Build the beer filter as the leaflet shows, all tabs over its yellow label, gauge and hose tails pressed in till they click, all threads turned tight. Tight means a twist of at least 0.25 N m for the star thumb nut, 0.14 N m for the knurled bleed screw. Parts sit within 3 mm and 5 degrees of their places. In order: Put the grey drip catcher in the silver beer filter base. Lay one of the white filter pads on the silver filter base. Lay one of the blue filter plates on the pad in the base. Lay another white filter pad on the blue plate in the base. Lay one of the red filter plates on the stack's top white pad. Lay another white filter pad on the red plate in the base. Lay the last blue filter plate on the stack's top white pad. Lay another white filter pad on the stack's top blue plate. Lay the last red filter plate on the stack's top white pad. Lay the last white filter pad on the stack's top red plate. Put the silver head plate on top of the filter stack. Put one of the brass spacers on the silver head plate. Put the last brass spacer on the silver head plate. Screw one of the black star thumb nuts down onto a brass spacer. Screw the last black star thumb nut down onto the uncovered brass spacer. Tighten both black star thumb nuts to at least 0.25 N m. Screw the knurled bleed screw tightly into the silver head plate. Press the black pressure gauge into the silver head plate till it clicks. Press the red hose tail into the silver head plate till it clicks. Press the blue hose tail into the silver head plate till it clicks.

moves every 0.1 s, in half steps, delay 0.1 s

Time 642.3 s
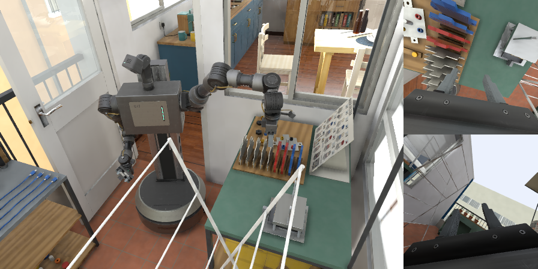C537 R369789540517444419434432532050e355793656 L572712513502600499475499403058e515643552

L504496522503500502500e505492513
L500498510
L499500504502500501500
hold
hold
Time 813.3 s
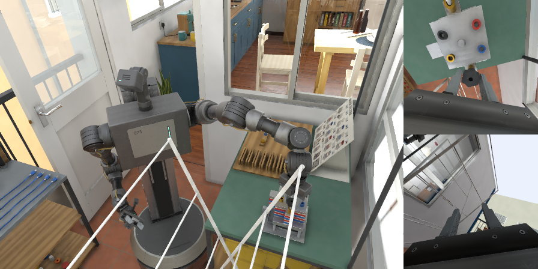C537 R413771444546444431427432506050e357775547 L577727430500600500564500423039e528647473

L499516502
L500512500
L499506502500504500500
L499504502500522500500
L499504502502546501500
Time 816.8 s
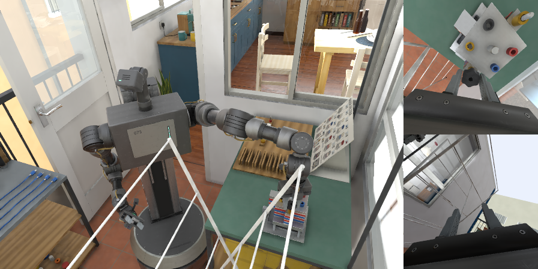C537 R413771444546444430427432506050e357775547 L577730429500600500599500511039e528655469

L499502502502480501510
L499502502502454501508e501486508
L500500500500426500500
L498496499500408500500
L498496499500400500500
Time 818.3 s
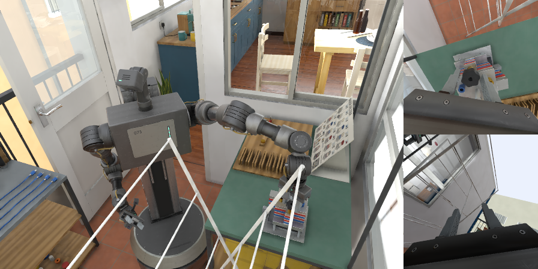C537 R413771444546444431427432506050e357775547 L577730429500600500423500564047e528650471

L500500500500396500500e500498500
L500500500500398500500e500500500
L500500500500396500500e500500500
L498500499500396500500e498502499
L500498500500398500500e498502499
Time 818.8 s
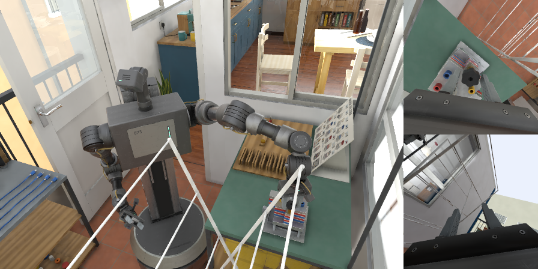C537 R413771444546444430427432506050e357775547 L577730430500600500404500472047e528650472

L500500500500398500500e500500500
L500500500500396500500e500498500
L500500500500396500500e500500500
L500500500500396500500e500500500
L500500500500398500500e500500500
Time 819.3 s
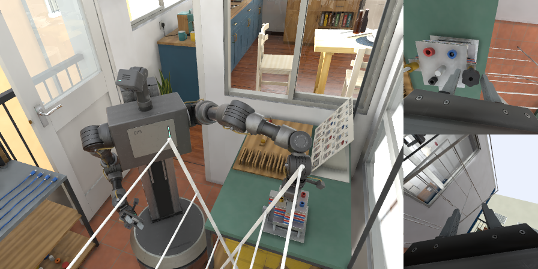C537 R413771444546444431427432506050e357775547 L577730429500600500460500408047e528650471

L500498500500396500500e500500500
L500500500500396500500e500502500
L500500500500398500500
L500500500500396500500
L499498502500398500500
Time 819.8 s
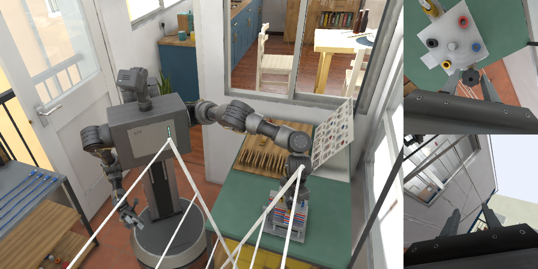C537 R413771444546444430427432506050e357775547 L577731429500600500552500415047e528649472

L499498502502414501500
L500498500502436501493
L501500498500476500500
L500502500500518500493e494510491
L499500502500560500493
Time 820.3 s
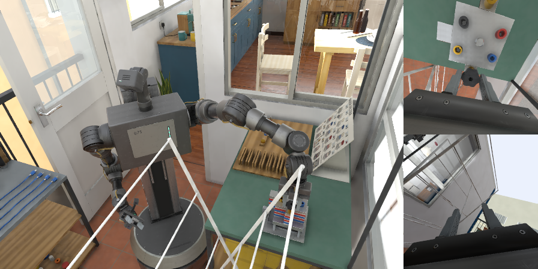C537 R413771444546444431427432506050e357775547 L577730429500600500593500463040e529646474

L500500500500590500500
L498500499500604500493
L498500499500606500504
L497500500500604500500
L497500500500604500500
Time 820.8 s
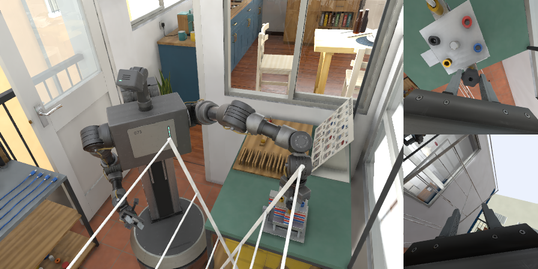C537 R413771444546444431427432506050e357775547 L577730429500600500532500405039e528652471

L499500502500604500500e500512493
L499500502500606500500e497504498
L499500502500604500500e499498502
L497500500499604502500e499498502
L497500500500604500500e498500499
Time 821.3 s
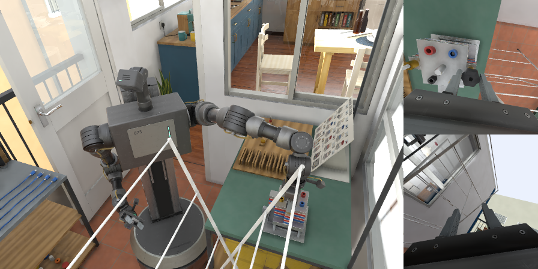C537 R413771444546444431427432506050e357775547 L577730429500600500446500416039e528653470

L497500500500604500500e501500498
L499500502499604502500e502500501
L499500502500606500500e500498500
L499500502500604500500e503500500
L499500502500604500500e500498500
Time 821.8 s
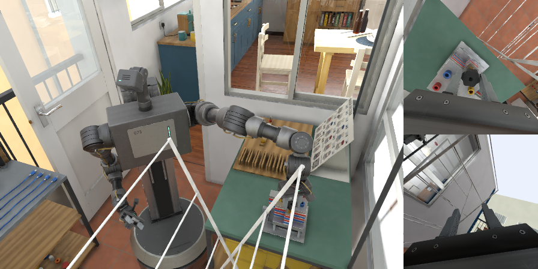C537 R413771444546444430427432506050e357775547 L577730429500600500400500508039e528653470

L499500502500604500500e503500500
L499500502500606500500e503502500
L499502502500606500500e503500500
L499502502500604500500e500498500
L499502502500604500500e500498500
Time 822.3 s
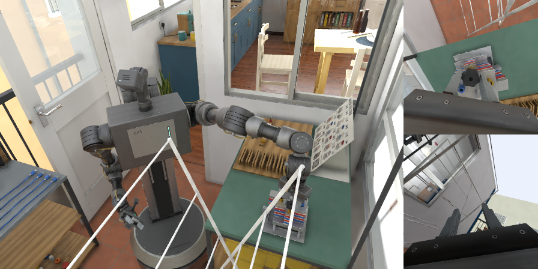C537 R413771444546444431427432506050e357775547 L577730429500600500443500582039e528653470

L499502502500604500500e501502498
L499502502500604500500e501502498
L499502502500604500500e500500500
L500502500500606500500e500500500
L500502500500606500500e500500500
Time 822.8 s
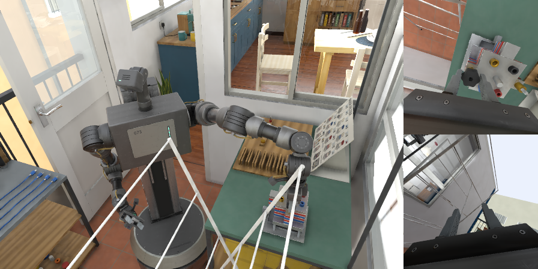C537 R413771444546444431427432506050e357775547 L577730429500600500545500589039e528653470

L500502500500604500500e498502499
L500502500500602500500e498504499
L500502500500588500500
L500502500500568500500
L500500500500538500500
